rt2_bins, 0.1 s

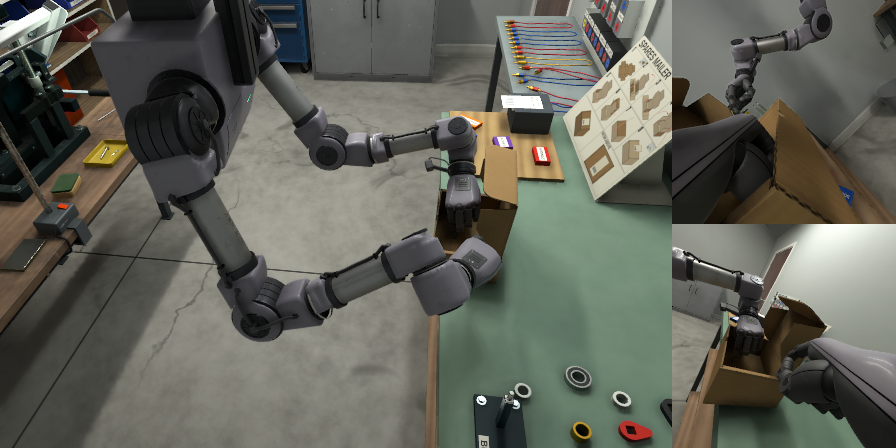R 532 -167 940, 14 41 -90, 58 70 41, 0, tips 33 78 94, 26 109 122, 5 40 64, -11 38 59, -27 37 54. L 539 26 855, 11 -37 -92, 16 92 -35, 0, tips 21 -44 80, 20 -46 124, 5 -44 74, -11 -40 66, -27 -38 60. Base. Camera 367 -829 1660, -10 73 -67, 99 9 -5

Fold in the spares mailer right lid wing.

0 128 128 128 128 128 128 255 128 128 128 128 128 128 128 128 128 128 128 128 128 128 128 131 128 129 128 128 128 255 128 128 128 128 128 128 128 128 128 128 128 128 128 128 128 128 128 128
